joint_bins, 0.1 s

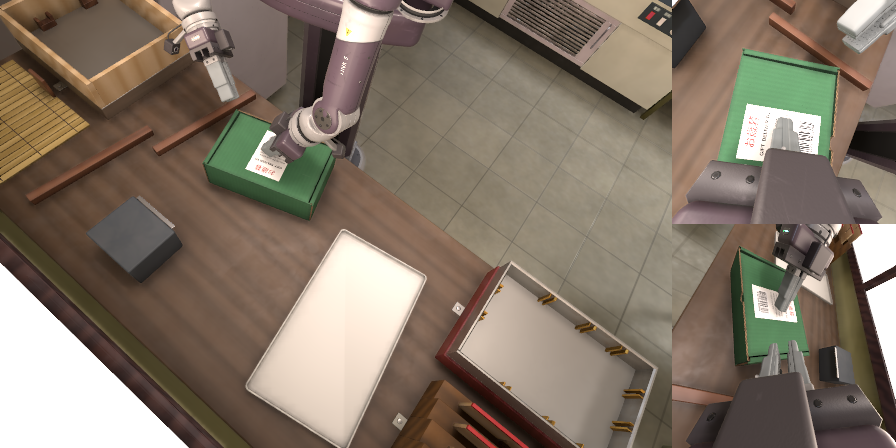R joints 21 16 57 117 -63 -60 -67, 367 -120 150, 56 62 -56, 72 -2 70, 14. L joints -10 44 21 100 -105 -35 28, 426 -6 98, -2 -57 -82, -100 3 0, 0. Torso joints 808. Base. Camera 874 198 795, -43 -2 -90, -32 94 13

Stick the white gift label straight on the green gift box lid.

128 128 128 128 128 128 128 39 127 120 134 136 137 130 118 0 128 128 128 128
